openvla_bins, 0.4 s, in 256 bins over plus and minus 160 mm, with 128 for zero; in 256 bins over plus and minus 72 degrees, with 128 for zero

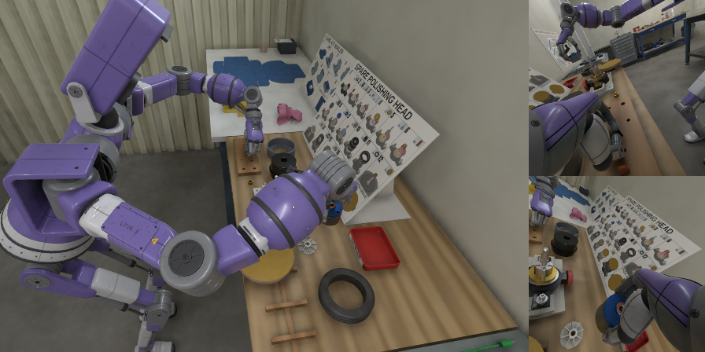R 167 84 757, -3 76 65, 58 -52 63, 51, tips 15 10 124, 24 76 126, 6 76 126, -10 43 55. L -64 -79 1152, -20 84 51, -31 -55 78, 0, tips 17 -36 106, 19 -54 108, 7 -44 67, -10 -42 60. Base. Camera 703, 3 -76 -65

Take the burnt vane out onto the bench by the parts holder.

128 128 128 128 128 128 96 128 128 128 128 128 128 128 128 128 128 128 128 128 128 128 128 128 128 15 129 130 128 128 124 128 127 128 132 128 129 132 128 128 128
